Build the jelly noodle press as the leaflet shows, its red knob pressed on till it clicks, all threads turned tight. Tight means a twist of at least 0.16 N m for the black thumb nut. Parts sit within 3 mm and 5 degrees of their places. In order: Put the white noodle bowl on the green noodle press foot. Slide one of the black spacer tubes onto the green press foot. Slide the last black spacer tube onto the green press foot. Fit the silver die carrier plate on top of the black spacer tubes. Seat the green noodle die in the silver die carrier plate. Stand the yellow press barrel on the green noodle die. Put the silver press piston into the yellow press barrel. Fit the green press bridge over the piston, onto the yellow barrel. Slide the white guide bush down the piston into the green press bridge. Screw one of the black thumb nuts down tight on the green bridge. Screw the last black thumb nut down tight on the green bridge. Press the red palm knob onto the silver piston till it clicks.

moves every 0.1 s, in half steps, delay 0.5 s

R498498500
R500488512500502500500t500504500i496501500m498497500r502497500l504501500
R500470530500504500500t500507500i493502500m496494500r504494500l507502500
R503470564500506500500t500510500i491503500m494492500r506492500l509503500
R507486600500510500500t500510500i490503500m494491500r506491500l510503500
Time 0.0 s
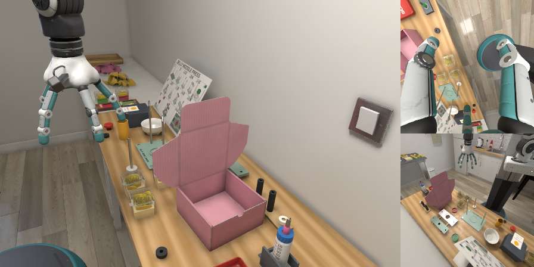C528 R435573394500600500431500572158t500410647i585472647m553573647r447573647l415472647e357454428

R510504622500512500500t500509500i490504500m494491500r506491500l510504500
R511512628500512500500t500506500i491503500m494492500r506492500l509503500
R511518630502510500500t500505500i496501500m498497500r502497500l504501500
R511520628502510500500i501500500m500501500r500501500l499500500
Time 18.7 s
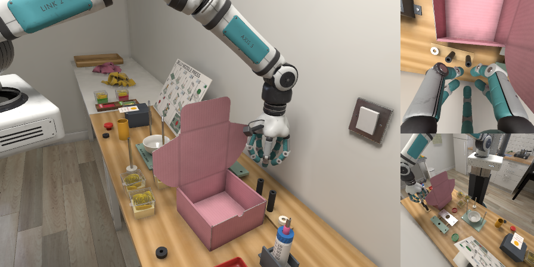C528 R552616429500600500528500596034t500475647i523492646m515520646r486520646l476492646e470497407

hold
hold
hold
R496496501
hold
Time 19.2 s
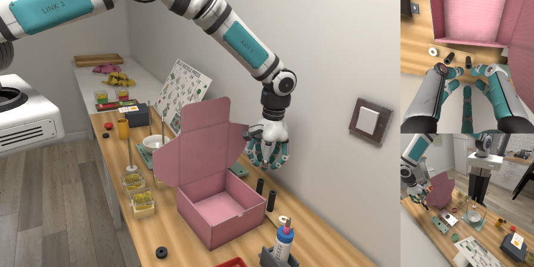C528 R552619429500600500528500596034t500475647i524492646m515520647r486520647l476492646e471499407

R498498500
hold
R498502498
R496518501
R496538501
R496556501
R496564501
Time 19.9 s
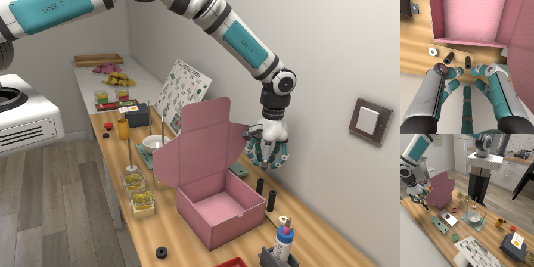C528 R552619429500600500528500596034t500475647i524492646m515520647r486520647l476492646e471498407

R496558501
R498546500
R498534498
R498524498
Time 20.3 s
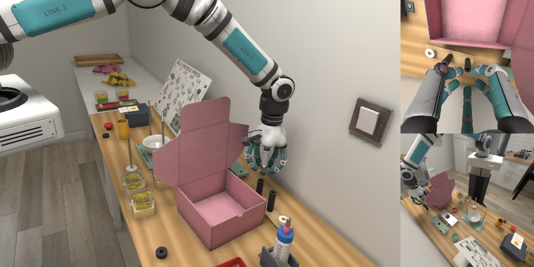C528 R552624429500600500528500596034t500475647i524492646m515520647r486520647l476492646e472501408

R498510500
hold
R498498500
hold
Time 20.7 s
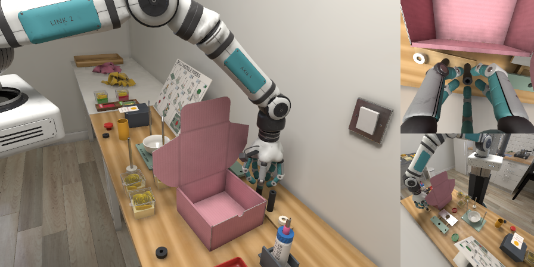C528 R552637429500600500528500596034t500475647i524492646m515520647r486520647l476492646e474510408

Rt500502500i499501500m499498500r501499500l501500500
Rt500506500i496502500m497496500r503496500l504502500
Rt500509500i492503500m495493500r505493500l508503500
Rt500505500i490503500m497496500l510503500
Rt500505500i495501500m496495500l505501500
Rt500504500i496501500m497496500r503496500l505501500
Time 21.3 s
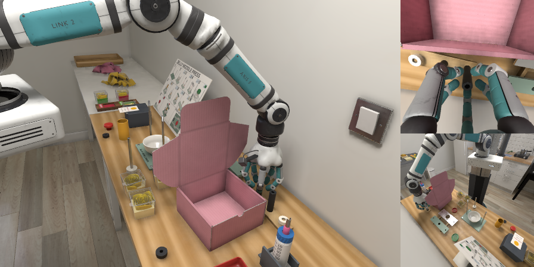C528 R552639429500600500528500596034t500475647i524492646m515520647r486520647l476492646e475512409

Rt500504498i496501497m497495497r503496497l503501497
Rt500506496i492503495m494492494r505492495l508503495
R498494498t500508495i489504493m493490492r507490493l511504493
R498472498r506491494l510504494
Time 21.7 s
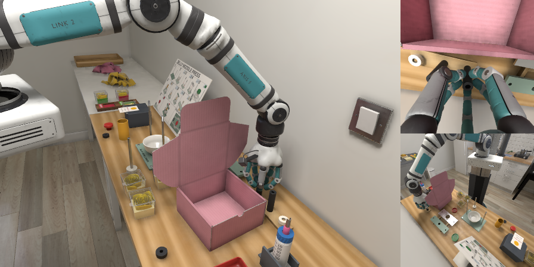C528 R552639429500600500528500596020t500483647i516495647m511515647r490514647l484495647e475512409

R498442498i491503495m494491494
R498408500500502500500
R498384500
R498374500500504500500
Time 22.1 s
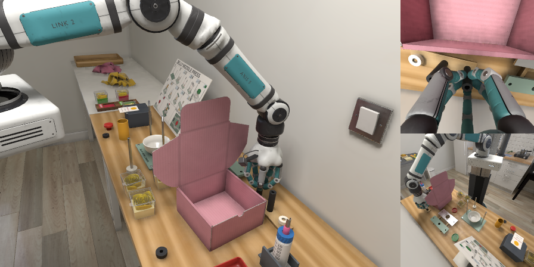C528 R552639429500600500528500596015t500484646i514495646m509513646r491513646l485495646e475512409

R498372498
R498372498500504502500
R496372501500504502500
R489374510500504500500
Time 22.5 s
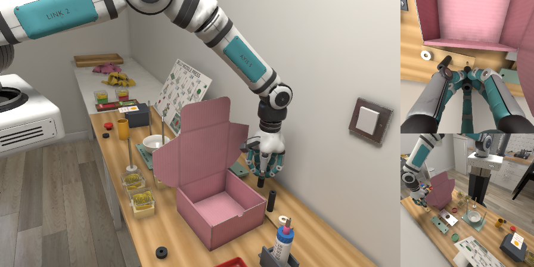C528 R552621429500600500529500596015t500484646i514495645m509513646r491512646l486495645e471500408

R479378523500504500500
R458400547498504500500
R439426568498504500500
R426460586500504502500
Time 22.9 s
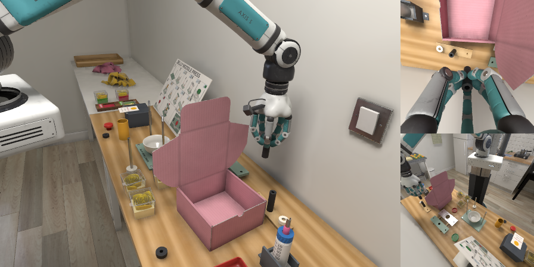C528 R552597429500600500531500595015t500484646i514495645m509513646r491512646l486495645e466488406

R419486593500504502500
R412504592500504500500
R407508584500504500500t500508496i491502495l509503495
R400506573502504502500
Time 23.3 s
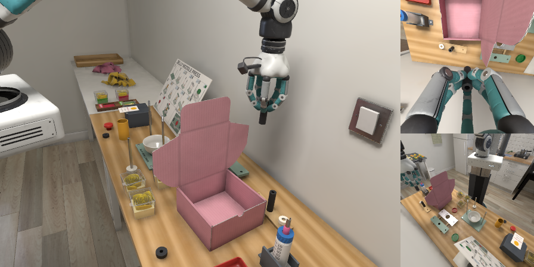C528 R546574437501600500534500594015t500484646i514495645m509513646r491512646l486495645e456476406

R392506564502504502500
R384506551
R381508542500504500500
R379508530
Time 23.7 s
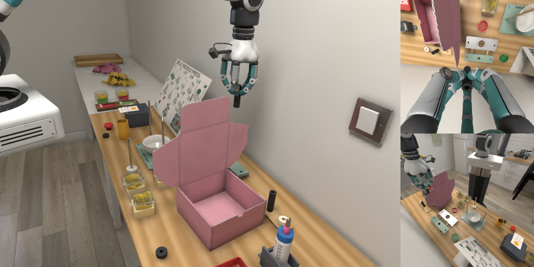C528 R526572459500600499538501593015t500484646i514495645m509513646r491512646l486495645e444467415

R378510522500504502500
R379516518500504502500
R389524516500504502500m495492495
R421534510
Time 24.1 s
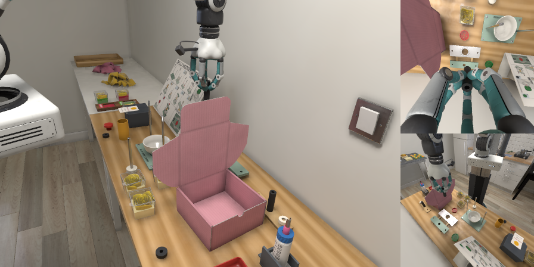C528 R505574470500600500540500592015t500484646i514495645m509512646r491512646l486495645e435462417

R456538504
R484526500
hold
R499498496502502500500
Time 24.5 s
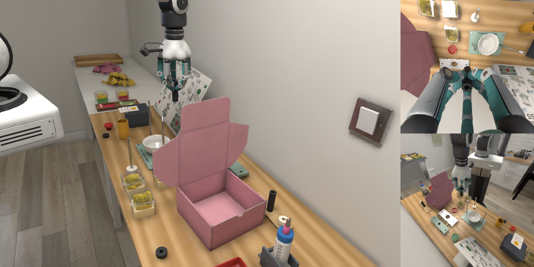C528 R476578477500600499543500590015t500484646i514495645m509512646r491512646l486495645e420455417

hold
hold
hold
R501498496
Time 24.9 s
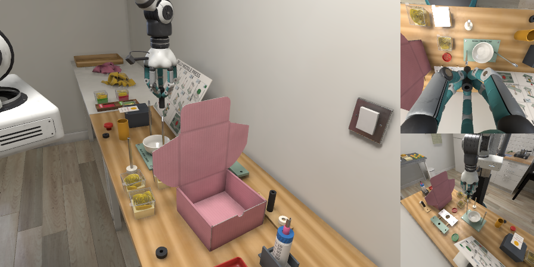C528 R470584478500600499543501590015t500484646i514495645m509512646r491512646l486495645e419455418

R503498493
R503498493
hold
hold
R499516496498498500500
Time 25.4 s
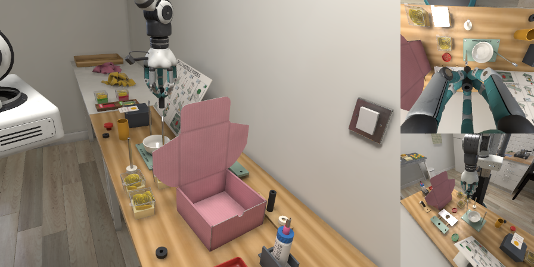C528 R470584478500600500544500590015t500484646i514495645m509512646r491512646l486495645e419455418

R499532496
R500534498t500509495l508504496
R500528498
R497522496500500500500
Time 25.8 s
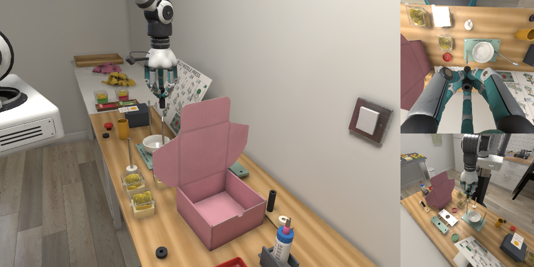C528 R470584477500600500544500590015t500484646i514495645m509512646r491512646l486495645e419455418

R499516496
R499508496
hold
hold
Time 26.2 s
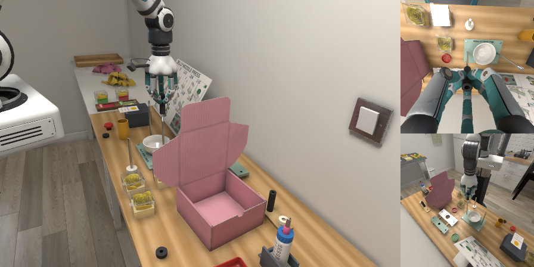C528 R470590477500600499543501590015t500485646i514495645m509512646r491512646l486495646e422458421

hold
hold
hold
R500498498
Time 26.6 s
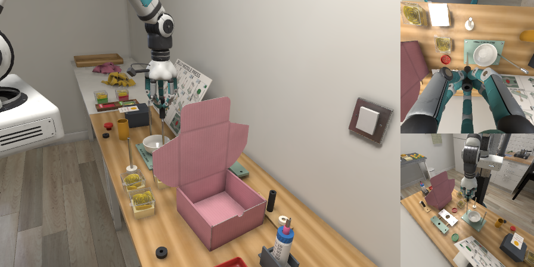C528 R470593477500600499543501590015t500485646i514495645m509513646r491512646l486495646e423459423

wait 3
R499514496
R499530496
R500524498
hold
R499498496
hold
R499502496
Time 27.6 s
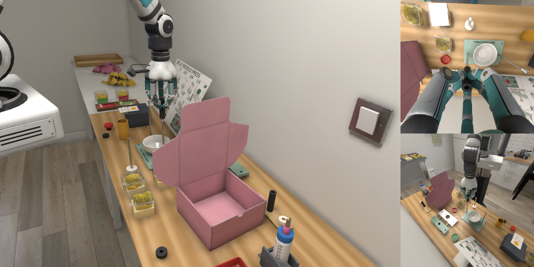C528 R470594477500600499543501590015t500485646i514495645m509513646r491512646l486495646e423459423

R500522498m496492495r505491494l509503495
R502542498503500504500
R501544496510500513500
R503534493519500519500
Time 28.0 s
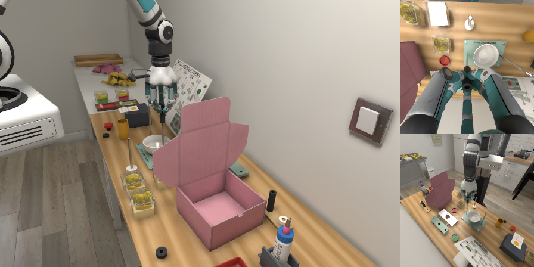C528 R470598477500600499543501590015t500485646i514495645m509513646r491512646l486495646e425461425

R503530492524500523500
R503532492524500525500
R503534493526500526500
R503534493526500528500i490502494m494491494r504491495l507502496
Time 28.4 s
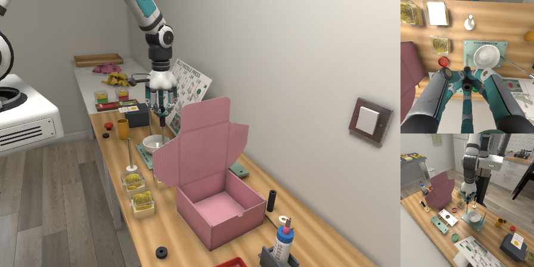C528 R470602477499600499543501590015t500485646i514495645m510512646r491512645l486495645e427463427

R505534493526500528500
R503536493526500526500i488503493m493490494l506502497
R503538493526500525500
R503544493523500521500
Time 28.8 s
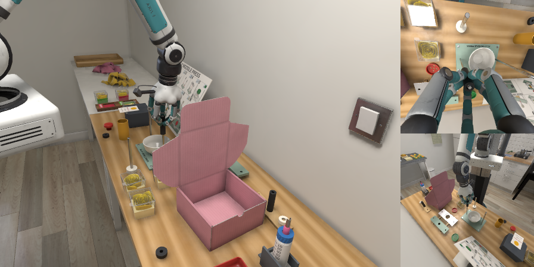C528 R470610477483598514544494590015t500485646i515495646m510513646r492512645l487495645e435467426

R501560496514500514500m492488492r502490496
R499574496
R500568498
R500552498t501506497l508504497
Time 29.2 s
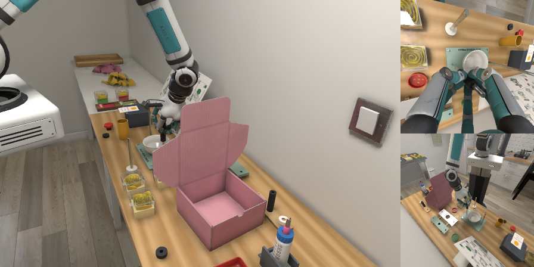C528 R471618476463586534546485588015t500486645i517495647m511514647r493513645l486495644e451479425

R500532498
R500520498
R500510498
Rt501506498i486505492r500489496
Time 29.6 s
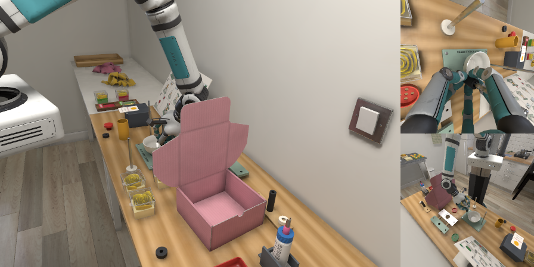C528 R471630476456580541547482586016t500486645i517495647m512515648r493514645l485494645e458489426

Rt501505498
Rt501506498
Rt501504498i489504494m493490494r501493497l506503497
R500496498t500502499i496501498m498497498r500497499l502501499
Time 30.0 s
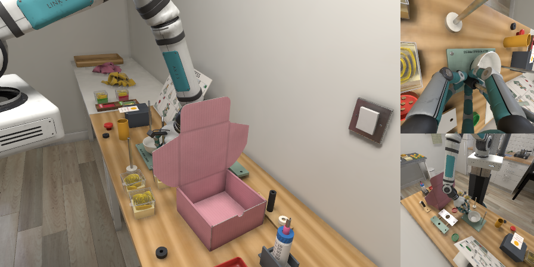C528 R471638476456580541547482586016t500486645i517494647m512515648r493513645l485495646e461496428

Rt500500499i500499500m501500500r500501500l499500500
R500496498t500499500i501500500m501500500
R500494498m501500500r499501500l499500500
Rt500499500i501500500m501500500l498500500
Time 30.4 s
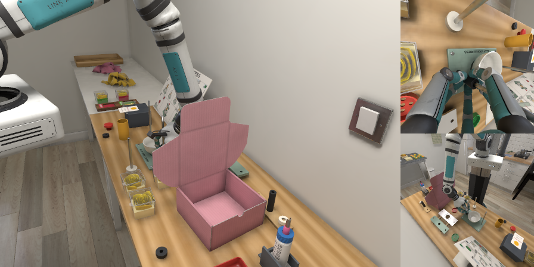C528 R471639476456580541547482586016t500486646i518495647m512515647r493513646l485494646e461496428

R498490498t500497500i503499499m502502499r498502500l497499500
R498470498t500492500i506498499m504505499r495505500l493498500
R500444498t500491501m503505499r494505501
R500418498497500496500i503499500m502503500r495504501
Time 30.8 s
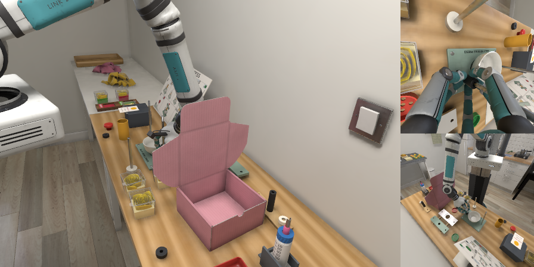C528 R471638476456580541547482586019t500485645i519494648m512516648r492514646l484494646e461496428

R498404498493500493500m500501500l497499501
R494418503483500482500
R492440503472500474500r499501500
R491452505467500468500
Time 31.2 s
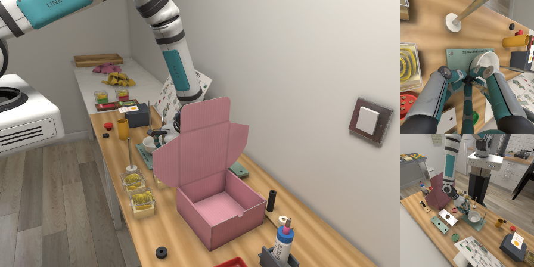C528 R471635476456580541547482586024t500481646i521493647m514518647r491516646l481493646e460494427

R493454505469498466500
R494454503469498466500
R494452503469500468500
R496440503474500474500
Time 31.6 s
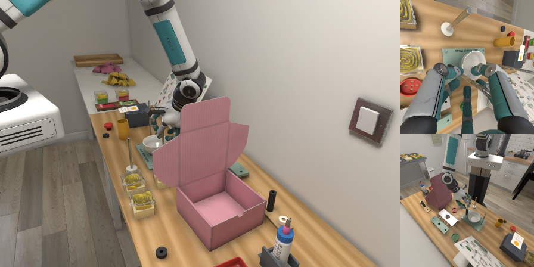C528 R471617476464587534546485588035t500475647i525492647m516521647r486520647l476492647e446474425

R504426501481500479500
R534414497488500488500
R566414496
R598438496500498500500
